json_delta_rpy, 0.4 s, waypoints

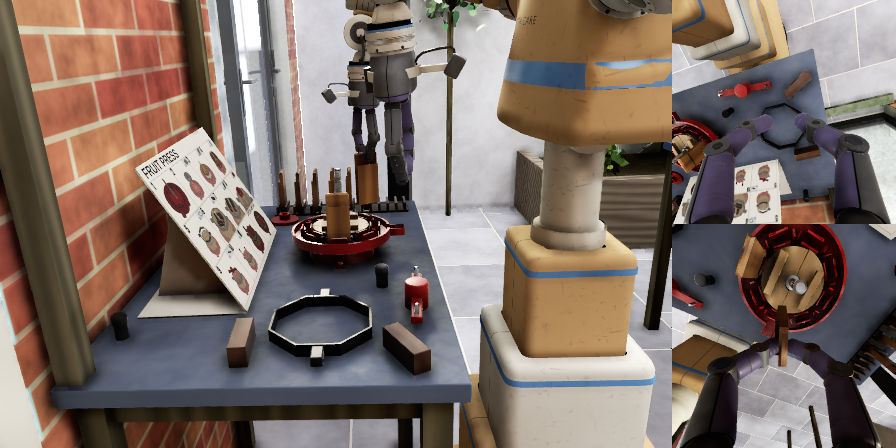R 365 -159 214, 0 -1 -100, 42 -91 1, 3, tips 0 -11 145, 0 9 146. L 310 247 275, -9 -6 -99, 23 97 -8, 22, tips 0 19 146, 0 -19 146. Base. Camera 353 950 441, 7 -94 -32, -100 -5 -5

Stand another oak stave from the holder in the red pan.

{"right": {"position": {"x": 8.3, "y": 60.4, "z": -30.1}, "rotation": {"roll": 0.1, "pitch": 0.2, "yaw": 18.9}, "grip": 0.00, "thumb": {"thumb_x": 0.0, "thumb_y": 13.5, "thumb_z": -6.3}, "index": {"index_x": 0.0, "index_y": -19.7, "index_z": -10.5}}, "left": {"position": {"x": 0.1, "y": 1.4, "z": -0.3}, "rotation": {"roll": -0.1, "pitch": 0.0, "yaw": 0.0}, "index": {"index_x": 0.0, "index_y": -0.6, "index_z": -0.1}}, "base": {"forward": -0.1, "left": 0.0, "turn_left": 0.0}}
